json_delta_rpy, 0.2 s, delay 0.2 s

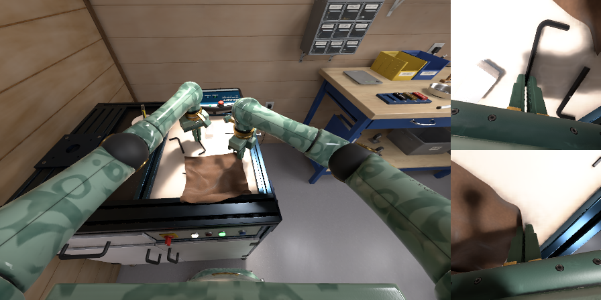R 518 -60 922, 0 0 -100, 80 -60 0, 2. L 626 126 915, 0 1 -100, -51 86 1, 5. Base. Head 0 49. Camera 139 0 1388, 66 0 -75, 0 -100 0

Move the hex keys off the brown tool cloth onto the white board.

{"right": {"grip": 0.04}, "left": {"position": {"x": -3.1, "y": 6.6, "z": 9.8}, "rotation": {"roll": 0.1, "pitch": -0.1, "yaw": -2.2}, "grip": 0.01}}
